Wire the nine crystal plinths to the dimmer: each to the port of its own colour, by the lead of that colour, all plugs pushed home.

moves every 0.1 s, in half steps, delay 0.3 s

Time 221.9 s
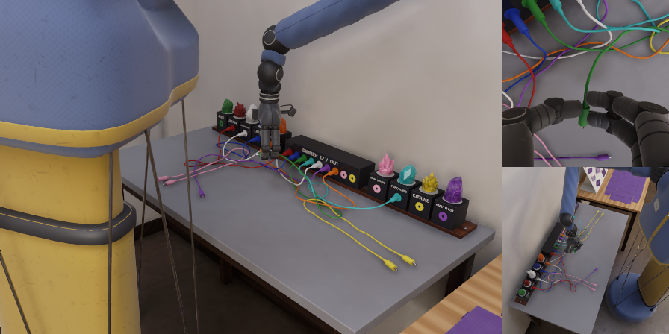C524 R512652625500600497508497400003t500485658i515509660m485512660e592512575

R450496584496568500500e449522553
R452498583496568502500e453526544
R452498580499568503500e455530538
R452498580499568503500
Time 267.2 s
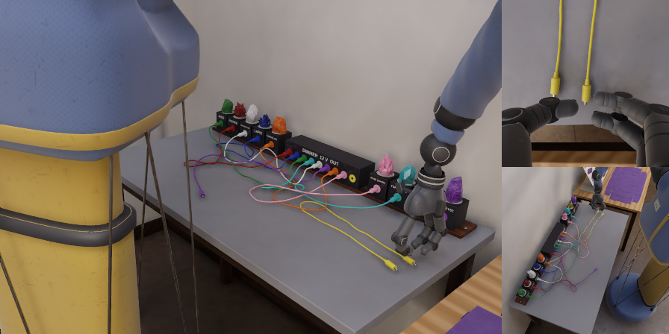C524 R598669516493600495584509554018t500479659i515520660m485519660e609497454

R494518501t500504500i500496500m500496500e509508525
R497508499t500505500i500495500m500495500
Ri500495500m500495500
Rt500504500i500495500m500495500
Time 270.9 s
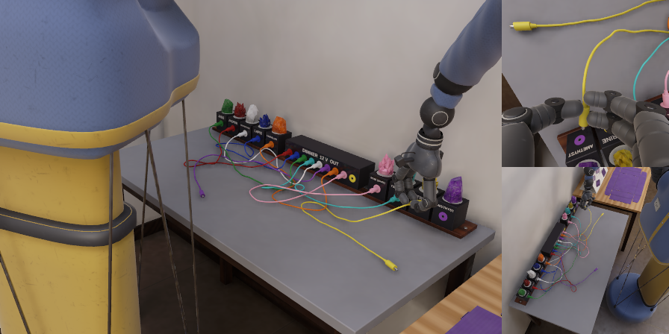C524 R605653548493599512463486592002t500486658i515507660m485513660e609495454

R509538529503486501500
R507532521
R503522510
R502508504
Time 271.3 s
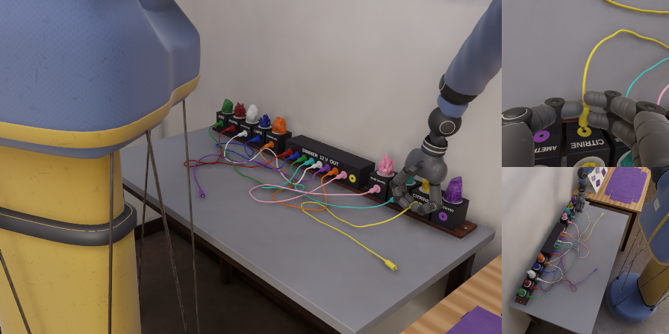C524 R608661559486598514436480574002t500486658i515507660m485513660e612501467

hold
R496498497
hold
hold
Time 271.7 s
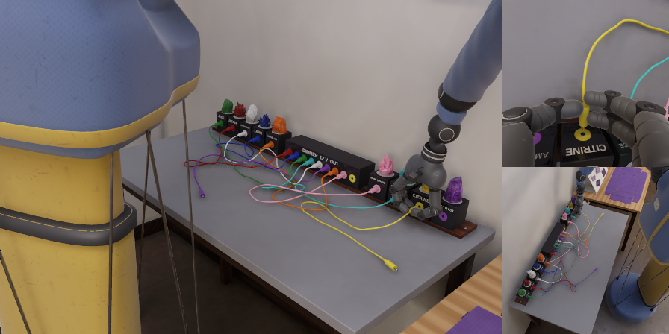C524 R610666561486598514435480573002t500486658i515507660m485513660e613503473

hold
R501496502500498500500
R506494506500494500500
R507494510
R512496514
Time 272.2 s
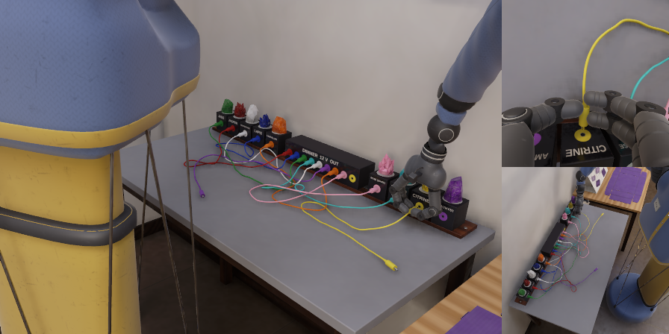C524 R609666561486598514435480573002t500486658i515507660m485513660e613503474

R515498515
R516496517
R513494516
R510494510501500497500
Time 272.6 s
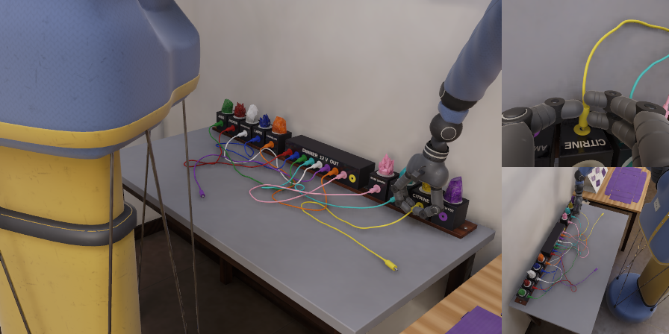C524 R612666563485598513433480572002t500486658i515507660m485513660e614504475

R510494510
hold
hold
hold
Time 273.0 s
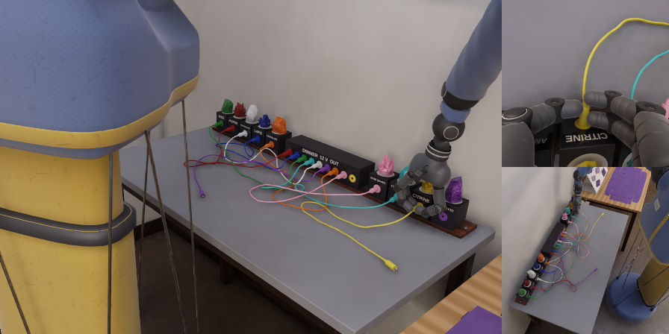C524 R613666565486598513433481572002t500486659i515507660m485513660e614504477

hold
hold
R508494511
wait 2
R505494509
R503494505m500481489
R502494504t500516489i500488492m500487492
Rt500504496i500502497m500498497
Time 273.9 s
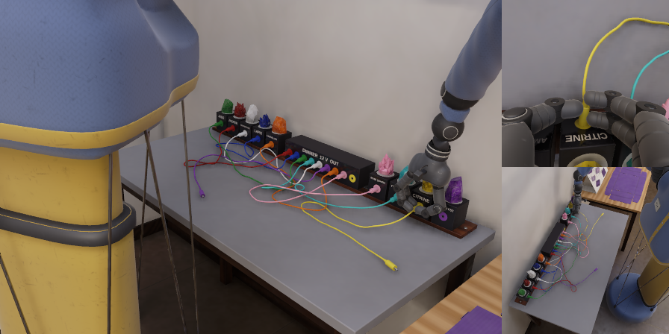C524 R613666565486598513433481572002t500486659i515507660m485513660e614504477

Rt500495500i500511500m500506500
Rt500493500i500512500m500507500
Rt500493501i500511501m500507501
Rt500497500i500505500m500506501
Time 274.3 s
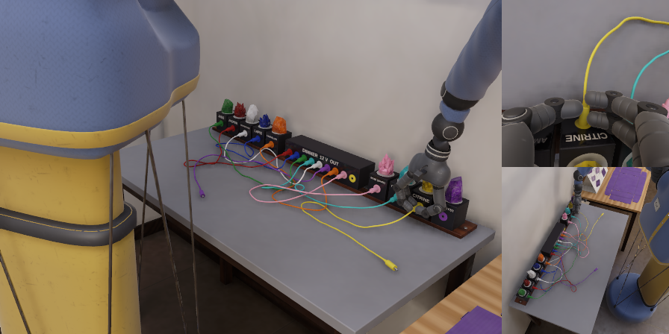C524 R614666565486598514433481572006t500484658i515511659m485514659e614504477

Ri500501500m500505501
R496494497t500501500
R490480490
R483466477500502500500
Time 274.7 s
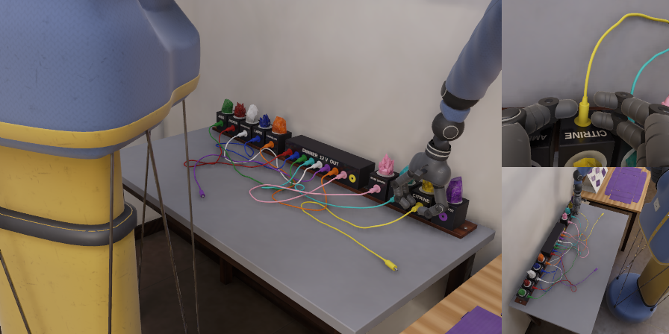C524 R614666565486598514433480571019t500478658i515520660m485520660e614504477

R474456457499516498500m500498500
R467454443497534499500
R462460434496552497500
R463472431494566497500
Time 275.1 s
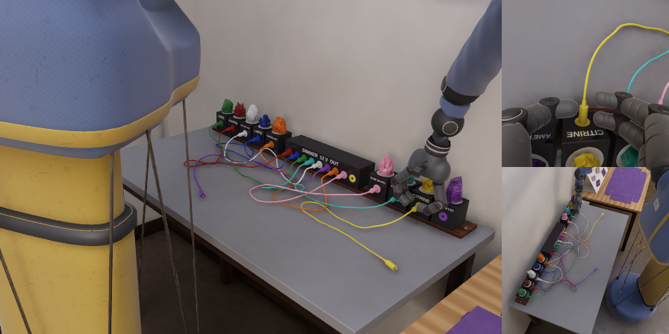C524 R612661562487598514434481573019t500479658i515520660m485522660e613502472

R464482433492572498500m500499500
R468490437493574499500
R469496439493574499500
R470498437493576499500
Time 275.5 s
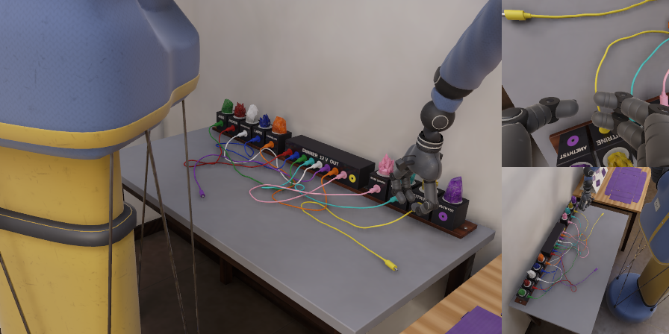C524 R603654546496599513477486596018t500479658i515520660m485520660e609495453

R470500437492576502500
R470502437493574504500
R470506437493574504500e489498476
R468510433493572504500e489500476
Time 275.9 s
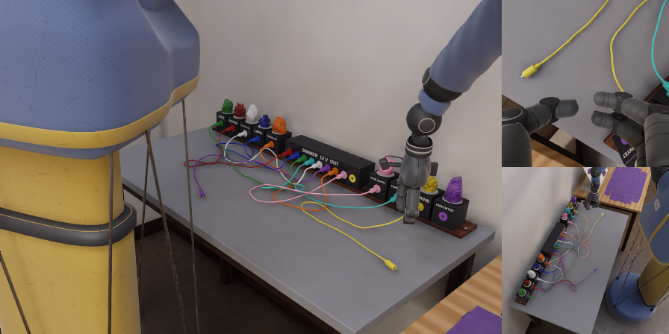C524 R597654532503600508534492594018t500479658i515520660m485519660e606492447

R468514433494566506500e491496480
R470522432496558505500e494494485
R477534444497538504500e498500496
R482540462499520503500
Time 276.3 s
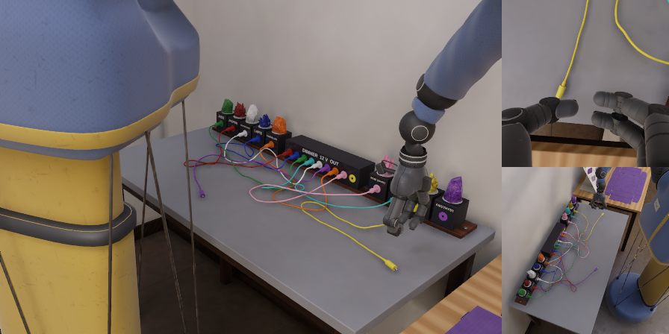C524 R591656519502600502574497567018t500479658i515520660m485519660e604492443

R490538481
R494530494500502500500
R497514499
hold
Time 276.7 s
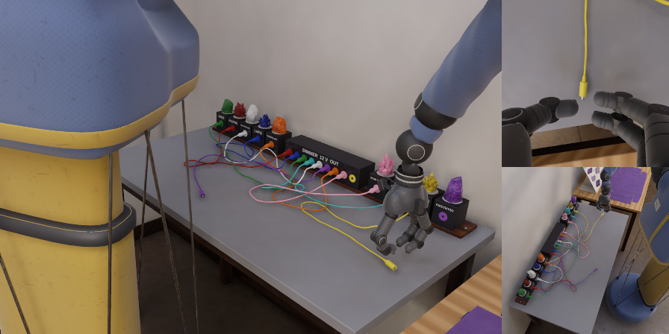C524 R587664509500600500589500546018t500479658i515520660m485519660e604492442

hold
R490504510
R485516522500502500500
R485526526
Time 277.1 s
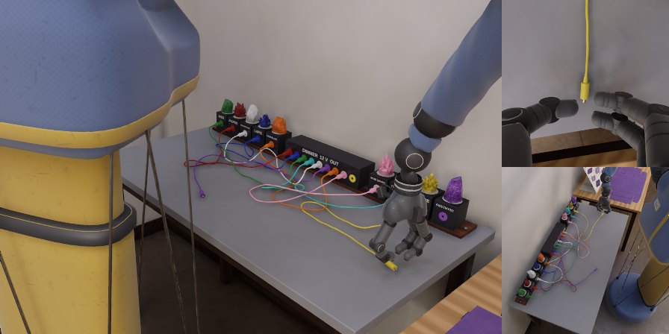C524 R587667508500600500589500545018t500479658i515520660m485519660e605493445

R486532521
R490528510
R495520503t500504500i500496500m500496500
Ri500495500m500495500
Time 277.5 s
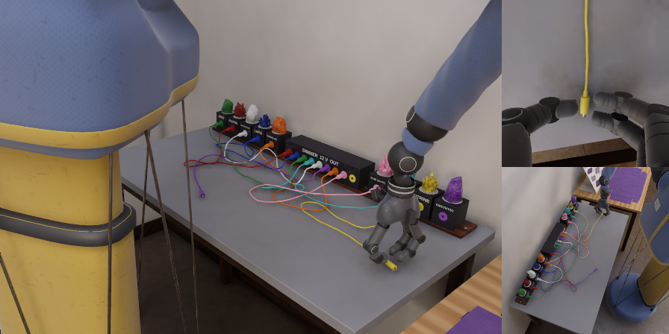C524 R584673513500600500590500545018t500479658i515520660m485519660e609498454

Rt500504500m500495500
R497498499t500503500i500495500m500495500
Rt500499500i500495500m500499500
Rt500498500i500495500m500501500
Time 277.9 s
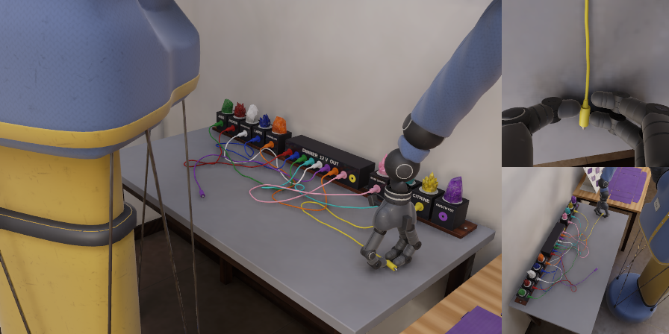C524 R584676513500600500590500545010t500483658i515516660m485515660e609499456

Ri500495500
Ri500495500
Ri500495500
Rt500501500i500499500
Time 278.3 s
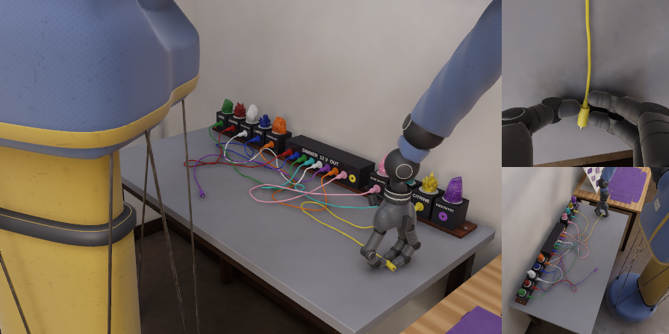C524 R584676514500600500589500545009t500482659i515511660m485515660e609499456

Rt500510495i500494496m500493496
Rt500518490i500488492m500486493
Rt500523485i500482488m500481489
hold
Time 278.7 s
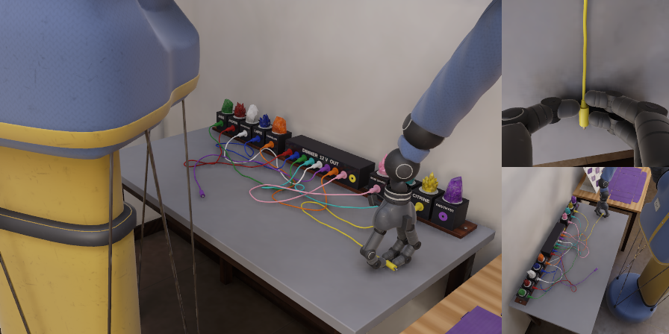C524 R584676514500600500589500545008t500481659i515508660m485516660e609499456

Rm500481490
hold
Rt500521487i500481489
hold
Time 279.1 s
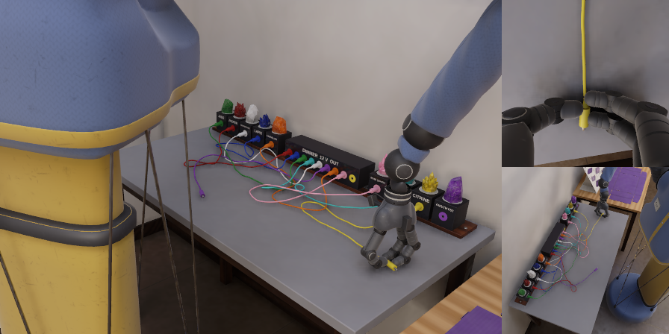C524 R584676514500600500589500545003t500486657i515508660m485514659e609499456

hold
hold
R497478499t500518489i500483490m500483491
R497456499i500484490m500484491
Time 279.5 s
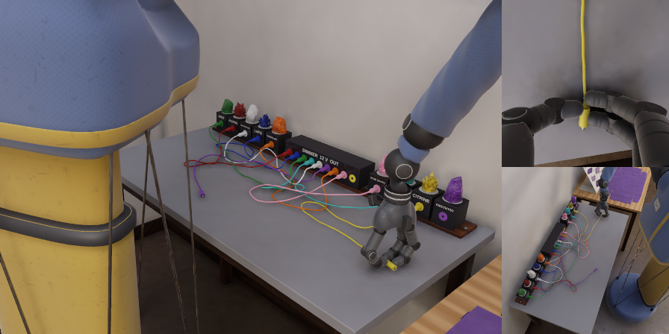C524 R584676514500600500589500545002t500486657i515508660m485513660e609499456

R496434505501490497500t500516490i500486491m500485492
R495420516503480496500t500517490i500485491
R489416542504466495500t500519488i500483489m500483490
R483424570505452493500t500521486i500481488m500481489
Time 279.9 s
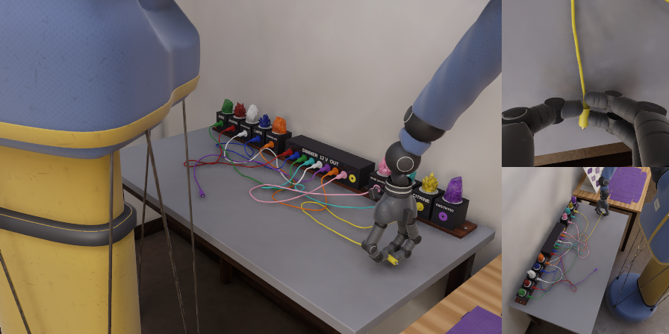C524 R584668514501600500588499547002t500486658i515508660m485513660e607495450

R480448590507442492500t500522485i500480487m500480488
R479472600510438493500
R478486603511436494500
R479494600512436496500
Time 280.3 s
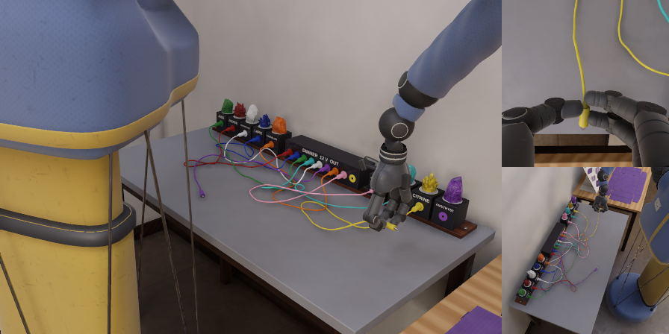C524 R581653525504600505571493570002t500486658i515508660m485513660e606492445

R480498597514434497500
R481496595515434499500
R481496595514434501500
R483498598514434501500
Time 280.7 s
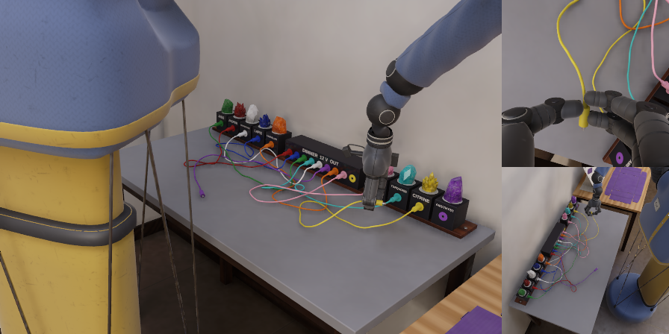C524 R577651548503599515529484595002t500486658i515507660m485513660e609497456

R482500601515436503500
R482502601514438504500
R483510603510442506500e514522588
R485518599508448507500
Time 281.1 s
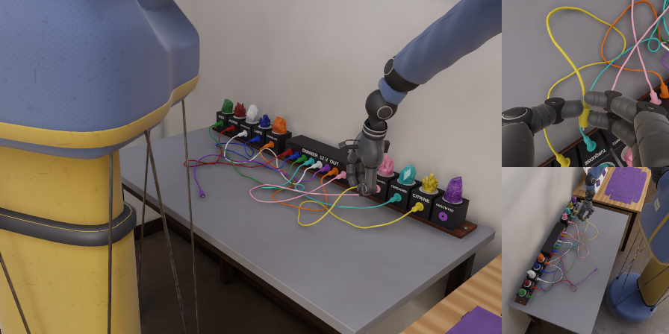C524 R573651573490596525474473593002t500486658i515507660m485513660e613503470

R489528590507458505500
R491538571505468504500
R495540550504482503500
R498538535503494501500
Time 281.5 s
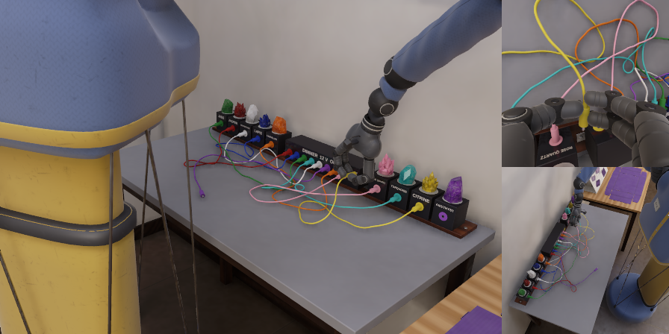C524 R570655593476594525444466575002t500486658i515507660m485513660e615507486

R500530521
R498520513502500499500
R498508505
hold
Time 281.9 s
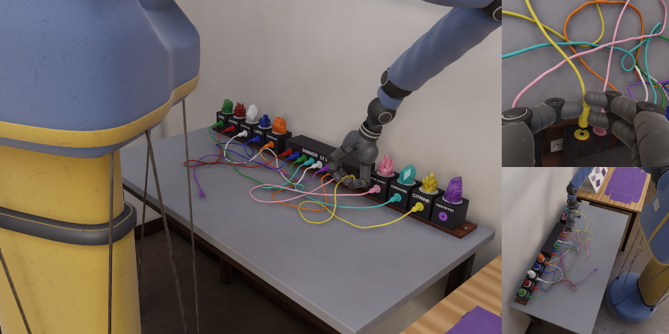C524 R570665604471593524436463567002t500486658i515507660m485513660e614514503

hold
hold
R500496500
R504496503
R509496509
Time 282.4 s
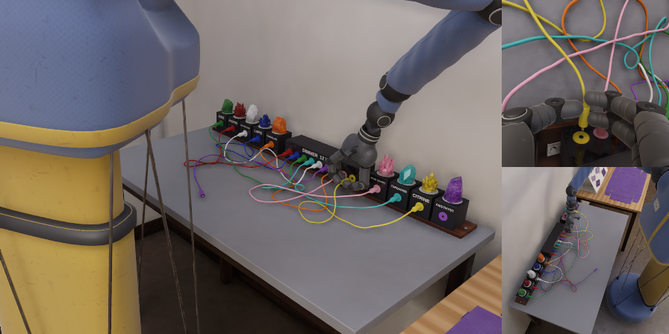C524 R570666605471593524436463567002t500486658i515507660m485513660e614515504

R512496514
R515496515
R517496514
R518496517t500521486i500481488m500481489
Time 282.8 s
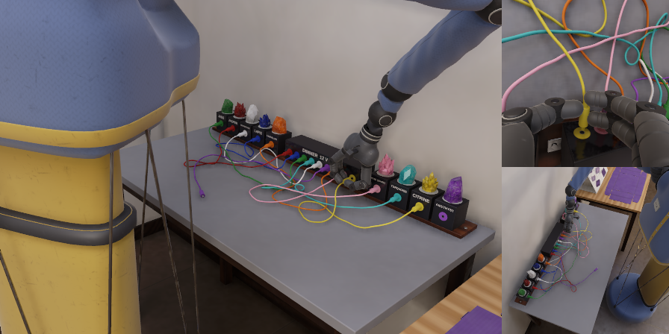C524 R572666607471593524436463567002t500486658i515507660m485513660e614516505

R516494517t500519487i500483489m500483490
Rt500518488i500484490
Rt500517489i500485491m500485491
Rt500515491i500486492m500486492
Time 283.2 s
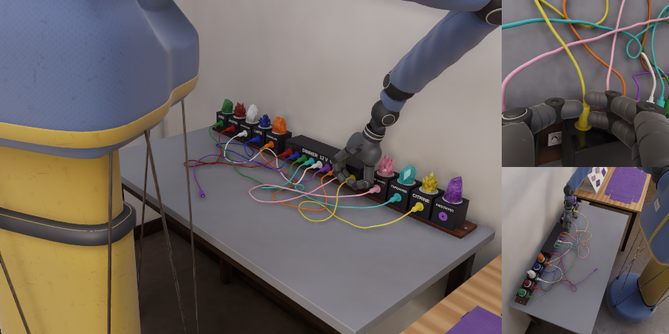C524 R574666609471593524436463567002t500486658i515508660m485513660e614516506

R510494510t500513493i500488494m500488494
Rt500511494i500490494m500490495
Rt500509496i500491496m500492496
Rt500507497i500493497m500494497
Rt500504498i500495497m500495497
hold
Ri500495497m500496498
R507498508500500500500
hold
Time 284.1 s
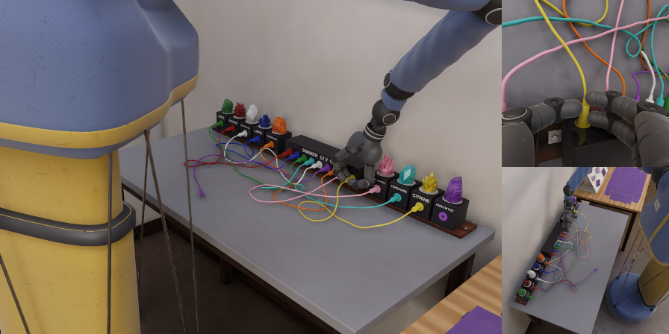C524 R575666609471593524436463567004t500484659i515509661m485513661e614516507

hold
R503498505
R501498502
Rt500502499i500499498m500499499
Rt500498499i500505499m500503499
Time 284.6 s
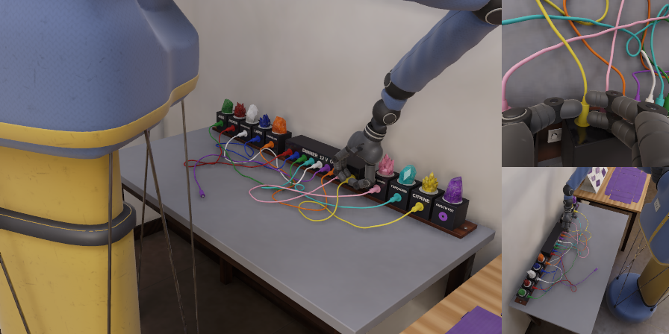C524 R575666609471593524435463567004t500484659i515509661m485513661e614516507

Rt500495500i500510499m500506500
Rt500495500i500510500m500506500
Rm500506500
Rm500506501
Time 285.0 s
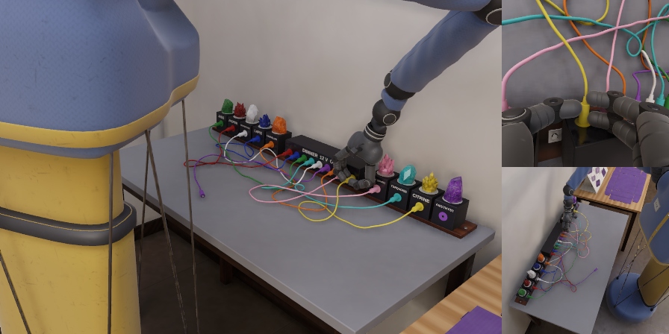C524 R575666609471593524435463567009t500482658i515513660m485515660e614516506

Rm500506501
hold
R493496499502504499500
R487496493503508496500
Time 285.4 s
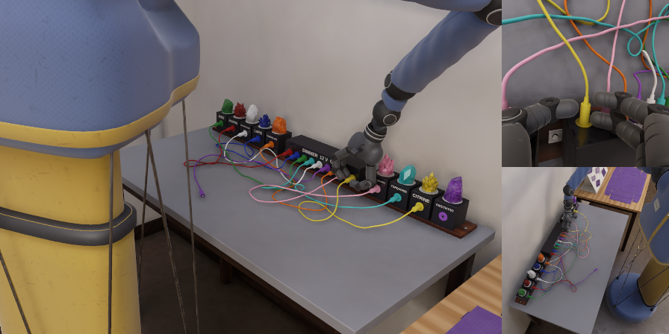C524 R575666609471593524435463567018t500479658i515520660m485519659e614516506

R486498487503508496500m500502501
R486498487503508496500m500499500
R489498492m500497500
hold
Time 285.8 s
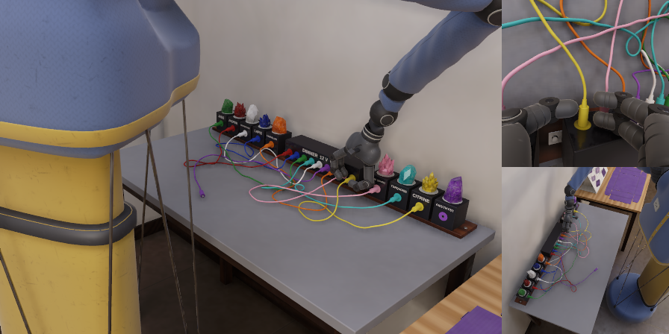C524 R573666608474593526437463568020t500479658i515520660m485522660e614516505

hold
R499498498t500504500i500496500m500496500
Ri500495500m500495500
Rt500504500i500495500m500495500
Rt500503500i500495500m500495500
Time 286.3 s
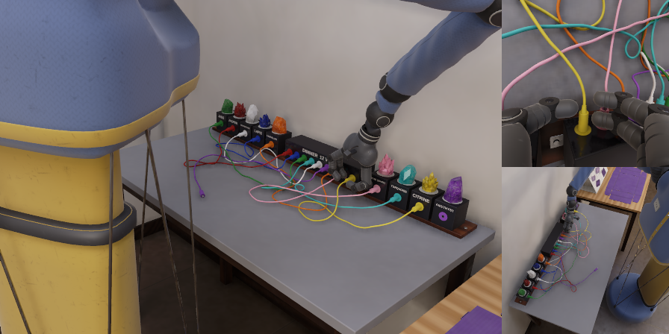C524 R572667607475593528439463570018t500479658i515520660m485520660e614516503

Rt500503500i500495500m500499500
Rt500503500i500495500
Rt500504500i500495500m500501499
Rt500504500i500495500
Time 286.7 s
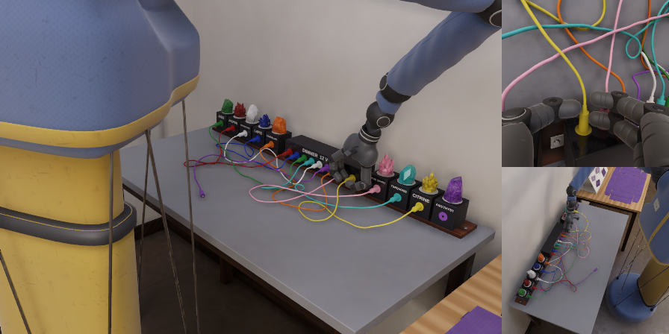C524 R572667607475593528439463570009t500483658i515514660m485515661e614516503

Rt500500499i500499499m500497499
Rt500502498i500498498m500495499
hold
Ri500498499m500495499
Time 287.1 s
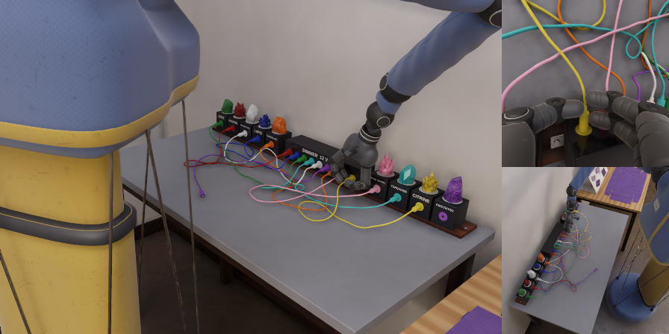C524 R572667607475593527439463570003t500487659i515509661m485516660e614516503

Rt500503498i500498499m500495498
R497498499t500504498
Rt500503499
Ri500499500m500496499
hold
Rt500502499m500496498
hold
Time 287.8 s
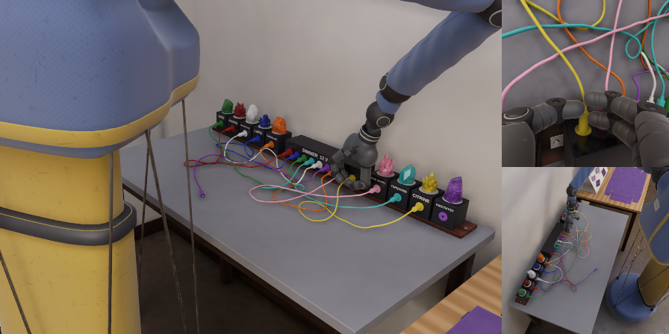C524 R572667607475593528439463570000t500487658i515507659m485514660e614516503

hold
R504498503
R509498509
R514498513
R514498513
hold
R514498513t500503499i500498499m500494498
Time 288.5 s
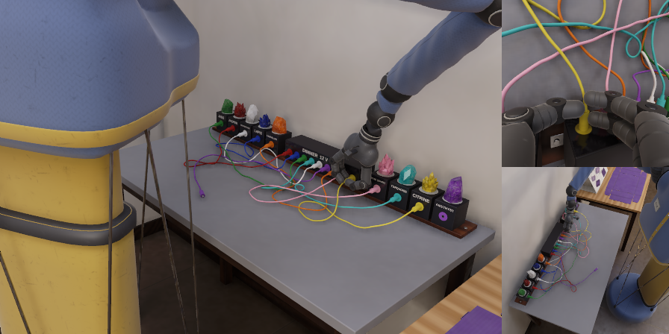C524 R573667608475593527438463570000t500488657i515507660m485514660e614516503

hold
hold
R511496512t500504498i500497498m500493497
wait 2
R510496510t500506498i500496498m500492497
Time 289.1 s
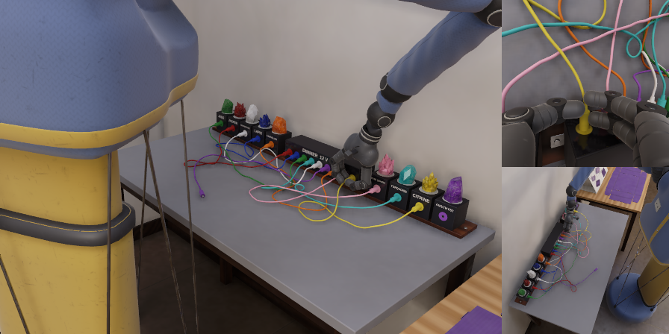C524 R573667608475593527439463570000t500488657i515507659m485514660e614516504

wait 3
R505496509t500507496i500495497m500490496
R503496505
R502498504t500503497i500499498m500494497
Rt500496500i500507500m500500499
Rt500491502i500513501m500505500
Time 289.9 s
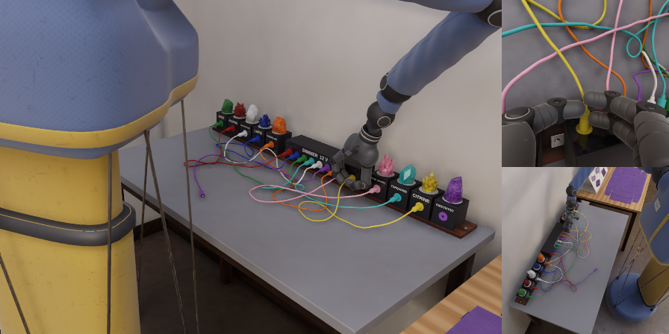C524 R573667607475593527439463570000t500488658i515506659m485514661e614516503

Rt500491502i500513501m500505500
Rt500491502i500508501m500505500
Rt500497500m500502500
hold
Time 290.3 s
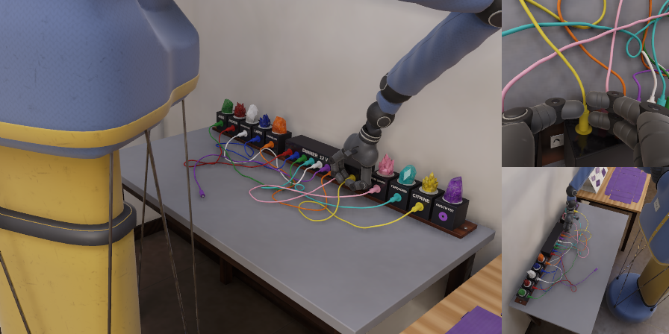C524 R573667608476593528439463570010t500483658i515515659m485517660e614516503

R496492497t500501500
R493480488
R488464477500498500500
R474452469499482498500
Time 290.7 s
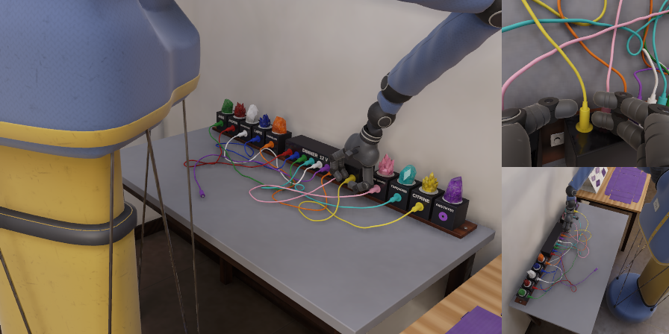C524 R573667608475593528439463570019t500478658i515520660m485520660e614516503

R456448465498462496500
R438458474495444496500
R427470483495430496500e501492552
R425482491495424496500e498496576
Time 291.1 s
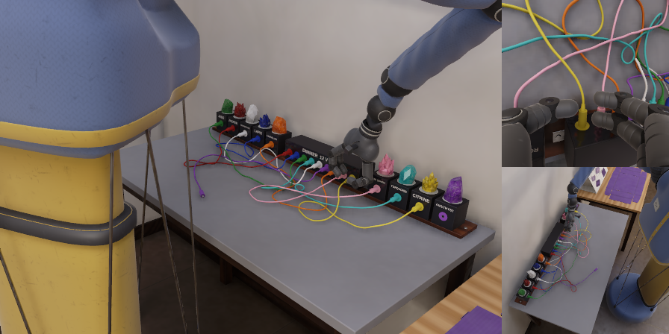C524 R571660604475593526435464566018t500479659i515520660m485520660e614513498

R427488496496424493500
R427494499498422492500
R429498500499424494500
R433498502499424494500e480506606
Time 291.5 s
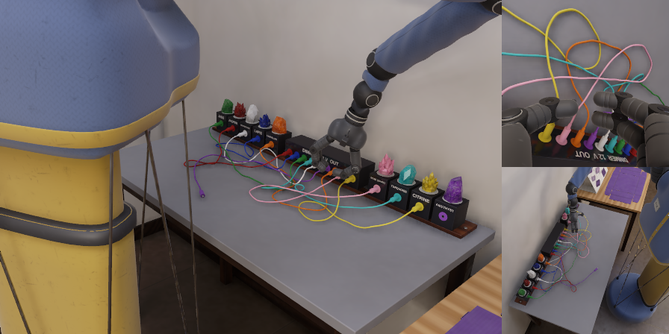C524 R556654599469595511410467529018t500479659i515520660m485520660e615511506

R436498503499424494500e477502608
R437500502501424493500e474502603
R438500499502424492500e471502598
R438498499503424494500e467502595
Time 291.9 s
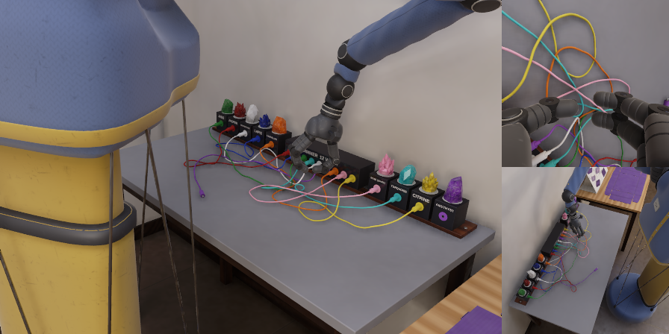C524 R542653598473596493408473473018t500479659i515520660m485520660e612512527

R438498499504424495500e464504590
R440500498504424495500e462502586
R440500498505424497500e459502584
R441498500506424499500e460504574
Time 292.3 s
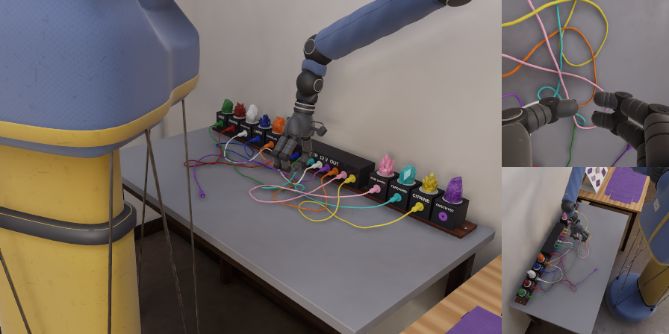C524 R529654598485597483437478425018t500479659i515520660m485520660e605512549

R442498497508424498500e463504566
R439500497508424498500e462506564
R439500497507424501500e458504561
R440500498505426502500
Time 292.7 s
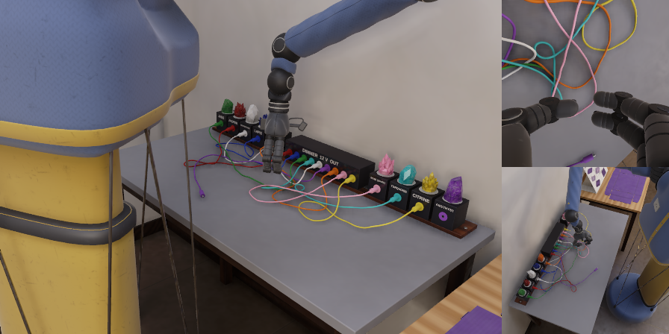C524 R517654598498598482489482402018t500479659i515520660m485520660e596513567

R439500497506424503500
R436500496505424504500
R437498498505426504500e464506542
R435500497503426505500e464504542
